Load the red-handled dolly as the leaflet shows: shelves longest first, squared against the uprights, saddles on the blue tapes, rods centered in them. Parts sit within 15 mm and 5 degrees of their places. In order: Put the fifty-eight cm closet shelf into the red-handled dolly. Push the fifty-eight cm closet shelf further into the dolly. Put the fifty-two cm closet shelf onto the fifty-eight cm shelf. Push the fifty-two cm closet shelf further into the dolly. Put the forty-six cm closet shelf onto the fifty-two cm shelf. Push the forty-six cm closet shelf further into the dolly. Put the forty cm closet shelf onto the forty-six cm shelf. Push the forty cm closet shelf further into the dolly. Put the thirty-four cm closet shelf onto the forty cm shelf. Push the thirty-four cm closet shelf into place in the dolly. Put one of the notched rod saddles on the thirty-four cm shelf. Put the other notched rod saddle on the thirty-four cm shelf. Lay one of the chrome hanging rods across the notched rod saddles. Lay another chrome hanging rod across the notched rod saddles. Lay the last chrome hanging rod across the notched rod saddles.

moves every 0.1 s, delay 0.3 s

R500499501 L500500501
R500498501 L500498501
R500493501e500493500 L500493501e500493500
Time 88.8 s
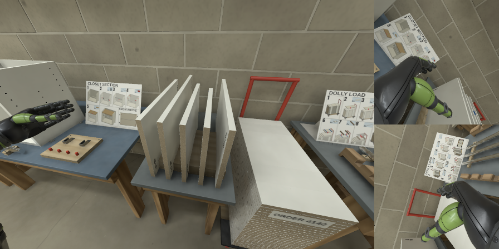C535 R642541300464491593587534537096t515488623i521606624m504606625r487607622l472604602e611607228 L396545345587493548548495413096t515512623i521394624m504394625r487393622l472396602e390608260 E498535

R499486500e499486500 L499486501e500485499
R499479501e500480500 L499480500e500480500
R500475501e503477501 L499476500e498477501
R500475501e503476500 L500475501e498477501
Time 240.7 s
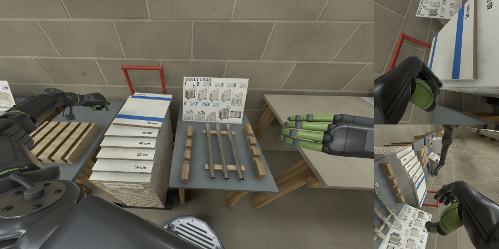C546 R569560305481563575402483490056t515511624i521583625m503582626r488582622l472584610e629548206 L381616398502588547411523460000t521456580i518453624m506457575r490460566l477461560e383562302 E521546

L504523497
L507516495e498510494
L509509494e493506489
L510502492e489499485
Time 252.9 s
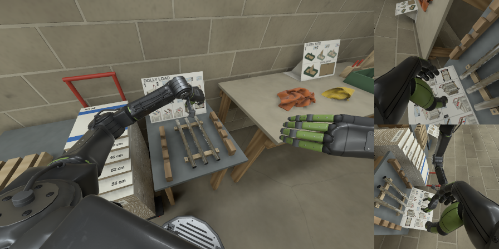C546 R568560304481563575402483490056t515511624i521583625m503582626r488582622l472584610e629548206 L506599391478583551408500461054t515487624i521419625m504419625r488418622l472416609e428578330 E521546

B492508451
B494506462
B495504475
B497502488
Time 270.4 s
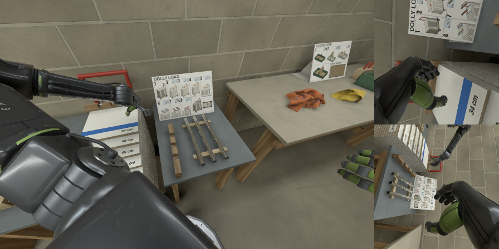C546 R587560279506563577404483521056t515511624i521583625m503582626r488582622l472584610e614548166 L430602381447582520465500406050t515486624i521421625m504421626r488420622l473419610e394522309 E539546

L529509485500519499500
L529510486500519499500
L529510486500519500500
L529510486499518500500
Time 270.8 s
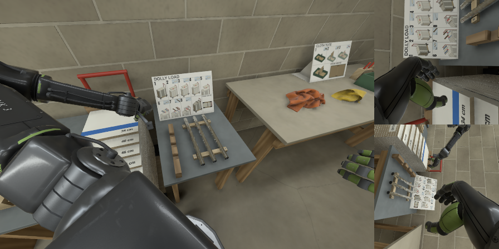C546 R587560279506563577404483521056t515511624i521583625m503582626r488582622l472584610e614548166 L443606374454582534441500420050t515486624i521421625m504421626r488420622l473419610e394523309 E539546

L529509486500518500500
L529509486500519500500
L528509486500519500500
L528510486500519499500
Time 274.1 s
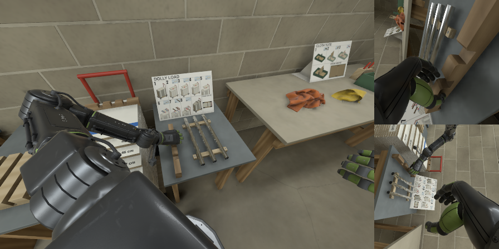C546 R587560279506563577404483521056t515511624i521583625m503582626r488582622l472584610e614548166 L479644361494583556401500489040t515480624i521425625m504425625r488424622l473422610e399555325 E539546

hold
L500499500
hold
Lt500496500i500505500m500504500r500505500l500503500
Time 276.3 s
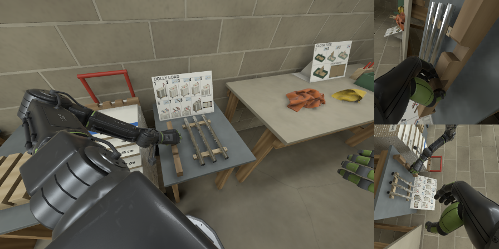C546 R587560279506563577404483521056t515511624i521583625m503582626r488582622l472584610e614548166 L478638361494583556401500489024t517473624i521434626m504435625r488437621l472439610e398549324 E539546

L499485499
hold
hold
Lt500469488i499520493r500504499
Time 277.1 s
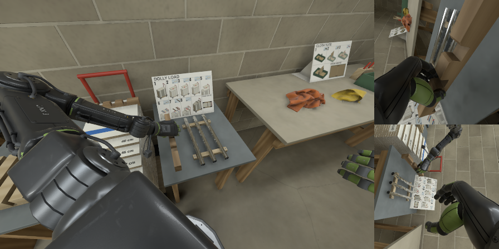C546 R587560279506563577404483521056t515511624i521583625m503582626r488582622l472584610e614548166 L477626361494583556401500489024t516474624i521434626m504435625r487437621l472439610e396539321 E539546

hold
L497498501500498500500
L494496502500495500500
L488492504500491500500
L483490507500488500500
L478488510500485500500
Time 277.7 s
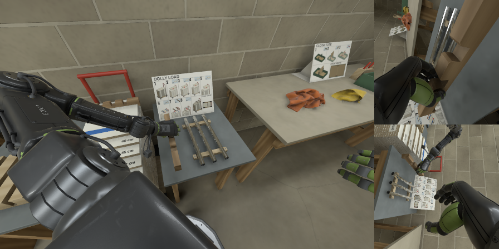C546 R587560279506563577404483521056t515511624i521583625m503582626r488582622l472584610e614548166 L476625362492583556401500485024t516474624i521434626m504435625r487437621l472439610e396538320 E539546

L475486510499483500500t499468487
L474486511499482500500
L475486511500482500500
L475486511500482501500
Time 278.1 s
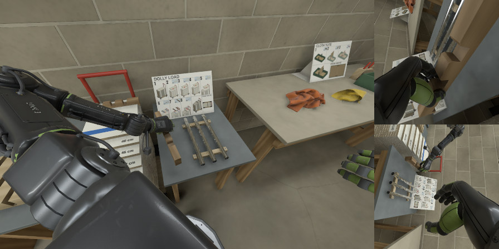C546 R587560279506563577404483521056t515511624i521583625m503582626r488582622l472584610e614548166 L466620366480583552407500464024t516473624i521434626m504435625r487437622l472439610e395532317 E539546

L474485511500482501500
L474485512500481500500
L475485512500481500500
L475486512500482501500
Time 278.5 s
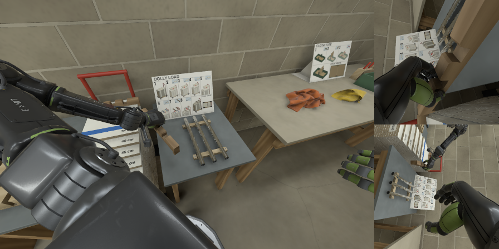C546 R587560279506563577404483521056t515511624i521583625m503582626r488582622l472584610e614548166 L454615370467583545420500440024t515473624i521434626m504435625r487436622l472439610e394527313 E539546

L474486512500482500500
L474486511500482500500
L474485512501482500500
L473487511500482500500
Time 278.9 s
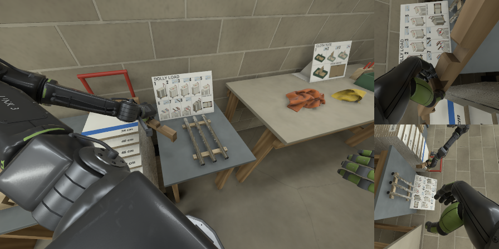C546 R587560279506563577404483521056t515511624i521583625m503582626r488582622l472584610e614548166 L442609375456583533440500420024t515473624i521434626m504435625r487436622l472439610e395523310 E539546

L471488510500482500500
L468493505500482500500
L464498500500483500500
L459504495499483499500
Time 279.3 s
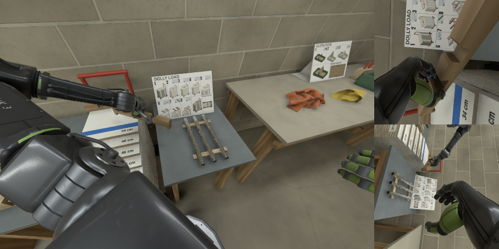C546 R587560279506563577404483521056t515511624i521583625m503582626r488582622l472584610e614548166 L432604379449583522460500408024t515473624i521434626m504435625r487436622l472439610e395521309 E539546

L455508491499482499500
L453511489499483499500
L453512489499483499500
L456513490499485499500
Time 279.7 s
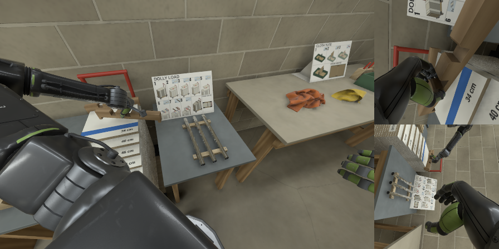C546 R587560279506563577404483521056t515511624i521583625m503582626r488582622l472584610e614548166 L412606378446584505490499401024t515473624i521434626m504435625r487436622l472439610e394517306 E539546

L460513492500489499500
L468512494500493500500
L476510497500496500500
L485508499
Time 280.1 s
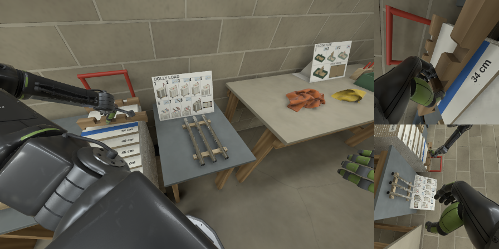C546 R587560279506563577404483521056t515511624i521583625m503582626r488582622l472584610e614548166 L394611374448585493510498400024t515473624i521434626m504435625r487436622l472439610e394517304 E539546

L492504499
L497501499
L500499500
hold
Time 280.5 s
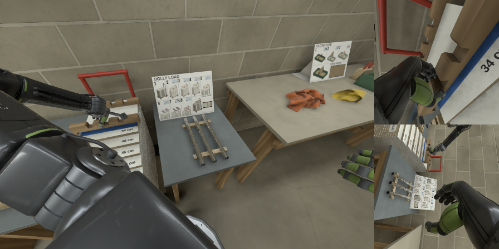C546 R587560279506563577404483521056t515511624i521583625m503582626r488582622l472584610e614548166 L384616372449585490515498401024t515473624i521434626m504435625r487436622l472439610e393518304 E539546

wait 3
L502498500
hold
L502498500
hold
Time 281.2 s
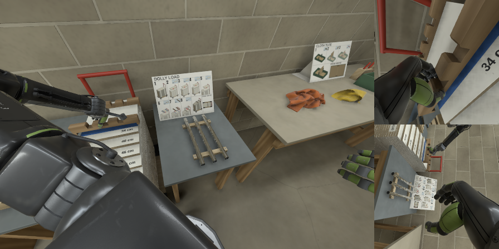C546 R587560279506563577404483521056t515511624i521583625m503582626r488582622l472584610e614548166 L384617372448585491515498401024t515473624i521434626m504435625r487436622l472439610e393518304 E539546

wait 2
L501502500500499500500
L501505501
L501508501501499500500
L501510501501499501500
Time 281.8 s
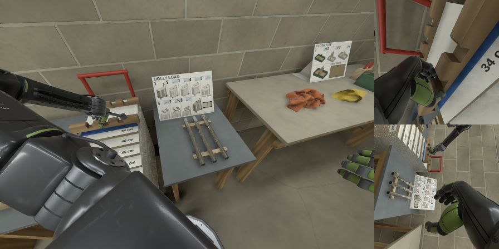C546 R587560279506563577404483521056t515511624i521583625m503582626r488582622l472584610e614548166 L384617373448585490515498401024t515473624i521434626m504435625r487436622l472439610e393519304 E539546

L502510500
L501508500
L501505500
L501503500
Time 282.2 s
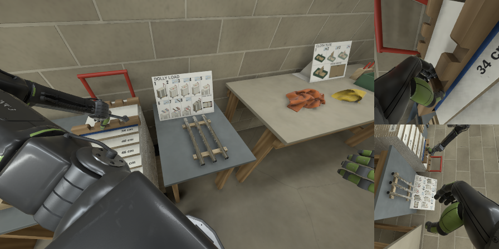C546 R587560279506563577404483521056t515511624i521583625m503582626r488582622l472584610e614548166 L385622373448585490516499401024t515473624i521434626m504435625r487436622l472439610e393522307 E539546

hold
hold
Lt499476492i499515495m500506498
Lt499492498i500505499m500502500r500501500
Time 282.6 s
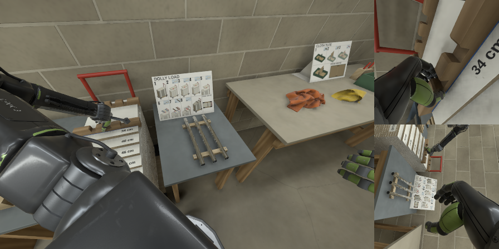C546 R587560279506563577404483521056t515511624i521583625m503582626r488582622l472584610e614548166 L385624373448585490516499401024t515474624i521434626m504435625r487436622l472439610e393524308 E539546

Lt500501500i500499500m500499500r500499500l500499500
Lt500503500i500497500m500497500r500496500l500496500
Lt500504500i500495500m500495500r500495500l500494500
Lt500513500i500486500m500485500r500485500l500484500
Lt500511500i500489500m500488500r500489500l501486500
Lt500507500m500492500r500491500l501487499
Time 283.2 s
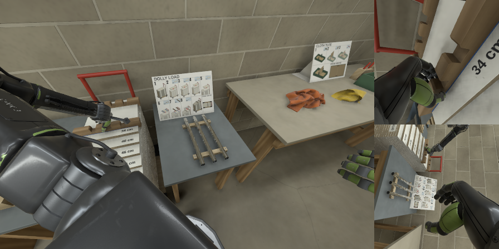C546 R587560279506563577404483521056t515511624i521583625m503582626r488582622l472584610e614548166 L385624373448585490516499401030t515477624i521431626m504432625r487433622l472435610e393524308 E539546

Lt500501500l500494499
Lt500499500
Li500501500
hold
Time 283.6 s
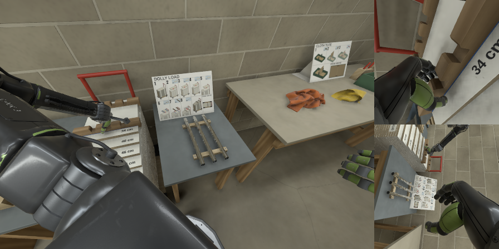C546 R587560279506563577404483521056t515511624i521583625m503582626r488582622l472584610e614548166 L385624373448585490516499401052t515487624i521420626m504420625r487421622l473419609e393524308 E539546

L501498500
L501497500
L501497499
L501493499
L502487499
L505478498
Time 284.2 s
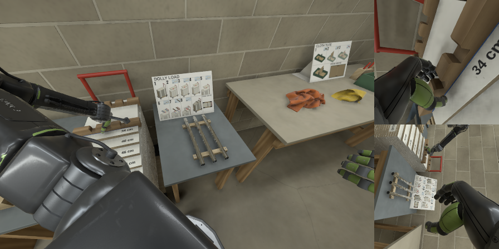C546 R587560279506563577404483521056t515511624i521583625m503582626r488582622l472584610e614548166 L385623373448585490516499401050t515486624i521421626m504420625r487421622l472418609e393523307 E539546

L507471497
L510467498
L514468498
L513476499
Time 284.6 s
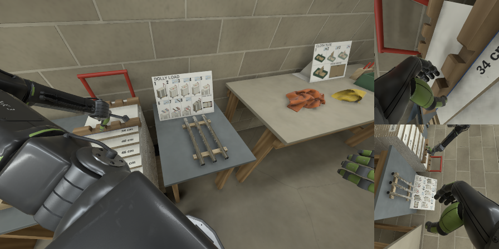C546 R587560279506563577404483521056t515511624i521583625m503582626r488582622l472584610e614548166 L386617373448585490516499401050t515486624i521421626m504420625r487421622l472418609e393518304 E539546

L509485499
L505492500
hold
hold
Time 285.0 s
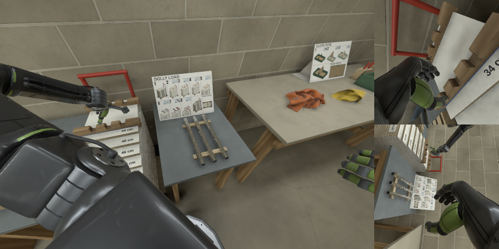C546 R587560279506563577404483521056t515511624i521583625m503582626r488582622l472584610e614548166 L391605372448585491516499401050t515486624i521421626m504420625r487420622l472418609e395512300 E539546

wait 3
Lt500503501i499496501m500505498r500501499
Lt500510501i498487501m501518489r501514494l501507500
Lt500519500i496482500m501531471r502534476l504528492
Lt500522498i495479497m502530458r502537457l507542472
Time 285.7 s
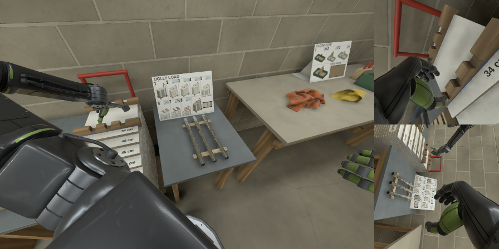C546 R587560279506563577404483521056t515511624i521583625m503582626r488582622l472584610e614548166 L391604372448585490516499401050t515486624i521421626m504420625r487420622l472418609e395512300 E539546

Lt500517498i496485497m501516464r500524456l505533456
Lm501506481l502514460
Lm501501491r501499488l500501478
Lr501500494
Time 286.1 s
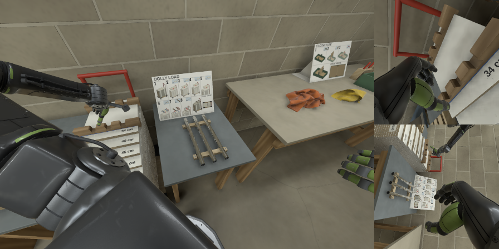C546 R587560279506563577404483521056t515511624i521583625m503582626r488582622l472584610e614548166 L391604372448585490516499401065t515507624i517399625m505454589r488458589l478455592e395512300 E539546

Lr501499496l501500498
L501499500t500492501i500505501
L506499501500501500500t500483501i500512501r500500499
L513499503500504500500t500484501i500512501
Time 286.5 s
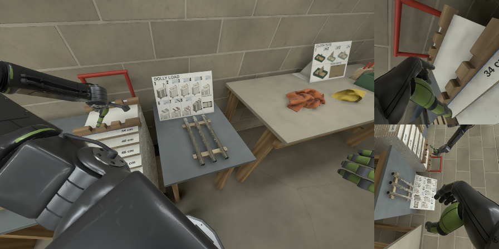C546 R587560279506563577404483521056t515511624i521583625m503582626r488582622l472584610e614548166 L391604372448585490516499401071t515512623i515395624m506456575r490460568l478461561e395512300 E539546

L524498506500509501500t500487500i500508499
L535497509500513501500t500488500i500509499
L544496511501515501500t500492500i500511500
L549496512501517502500t500494500i500506500
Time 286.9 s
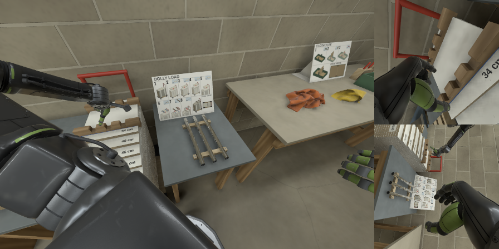C546 R587560279506563577404483521056t515511624i521583625m503582626r488582622l472584610e614548166 L395604373447585493512499401049t515496624i515408626m506457575r490460566l479461560e395512301 E539546

L552496511501519502500i500506500
L552498510500519501500t500494500i500505500m500500499r500500499l500500499
L552500505500518501500t500499500i500503500
L552502499501518501500t500494500i500507500m500500499
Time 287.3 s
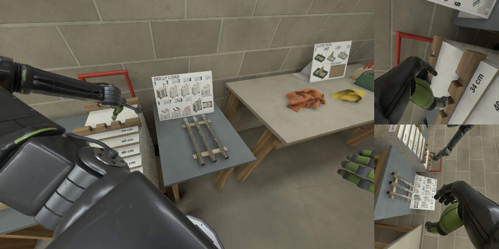C546 R587560279506563577404483521056t515511624i521583625m503582626r488582622l472584610e614548166 L414602378445583506488500401035t515487624i515418625m506457575r490460566l479461560e395516306 E539546

L553504494501518500500t500502500i500499500m500500501
L553506491500517500500m500500501
L553507489500517500500r500500501
L553507488500518500500
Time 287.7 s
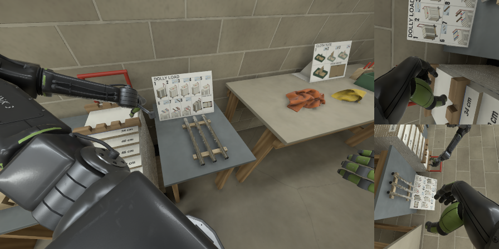C546 R587560279506563577404483521056t515511624i521583625m503582626r488582622l472584610e614548166 L437603380448582522461500408028t515483624i515424625m506456574r490460566l479461559e396525314 E539546

L552507489500518500500
L552508489500517500500
L551510490501517500500
L549513491501518500500
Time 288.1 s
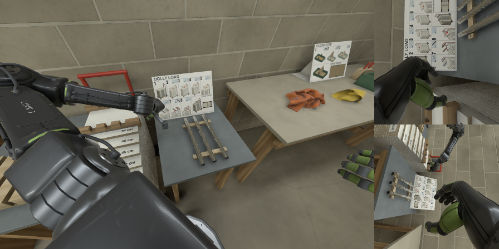C546 R587560279506563577404483521056t515511624i521583625m503582626r488582622l472584610e614548166 L461606376455582535438500421032t515486624i515421625m506457575r490460566l479461559e398541323 E539546

L546517493501518500500
L544520494501518500500e521540509
L542523495501518500500
L540524496501518500500
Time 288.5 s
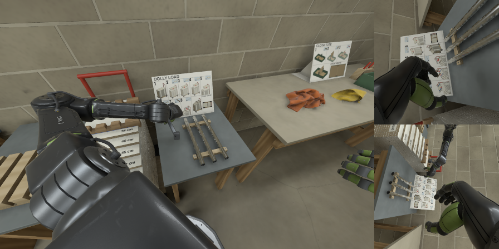C546 R587560279506563577404483521056t515511624i521583625m503582626r488582622l472584610e614548166 L483611372465582546420500440032t515486624i515421625m506456575r490460566l479461559e405566329 E539546

L534527497500516500500
L527528499500513500500
L517529500500508499500
L508528501501504499500
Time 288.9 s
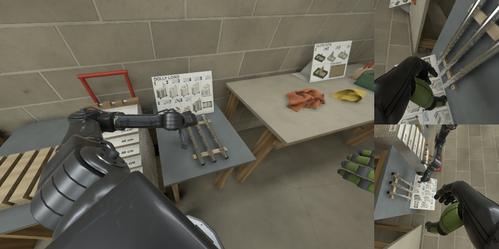C546 R587560279506563577404483521056t515511624i521583625m503582626r488582622l472584610e614548166 L499620370476581554408500460032t515486624i515421625m506456575r490460566l479461559e412577332 E539546

L502521502500502500500
L499513501
L499506501
hold
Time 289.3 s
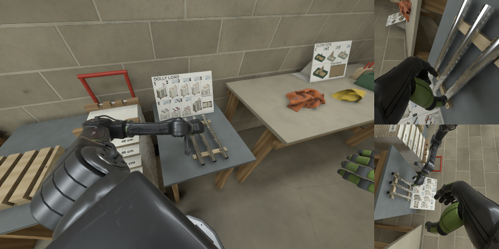C546 R587560279506563577404483521056t515511624i521583625m503582626r488582622l472584610e613548166 L508634371484581557404500473032t515486624i515421625m506456575r490460566l479461559e417586331 E539546

hold
hold
L499499499
L499500500t500494500i500505500
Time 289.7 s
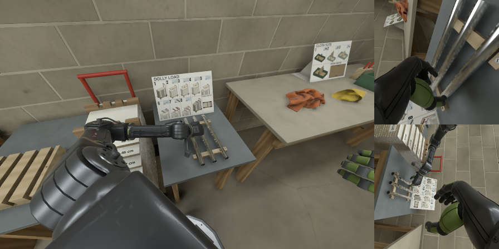C546 R587560279506563577404483521056t515511624i521583625m503582626r488582622l472584610e613548166 L508637371484581556404500473032t515486624i515421625m506456575r490460566l479461559e417587330 E539546

L499507501
L499516502
L498523502501500500500t500497500i500503500m500500499r500500499
L498525502t501490498i501510498m500500497r500499498l500500499
L498520502t500498500i500503500m500500499r500500499l500500501
L499513501t500491499i500509499m500500498r500500498l500500499
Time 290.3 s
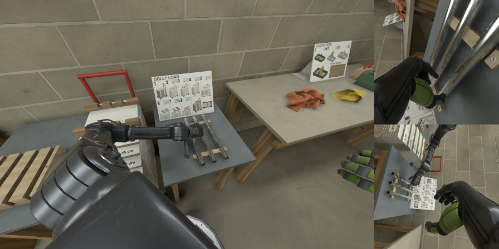C546 R587560279506563577404483521056t515511624i521583625m503582626r488582622l472584610e613548166 L508643372484581557404500473024t515480624i515426625m506456575r490460566l479461559e418589329 E539546

Lt499505501i499496501m500500502r500500501l500500501
L500501500
hold
hold
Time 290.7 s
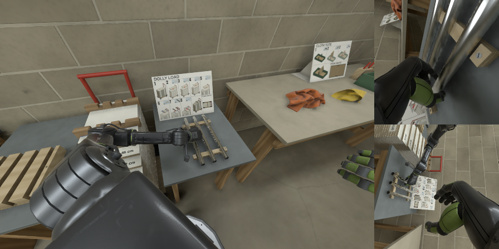C546 R587560279506563577404483521056t515511624i521583625m503582626r488582622l472584610e613548166 L507650372484581557404500473014t515474624i516433625m506457572r490460565l479461559e418592327 E539546

Li500499500
hold
L499499499
L498499499
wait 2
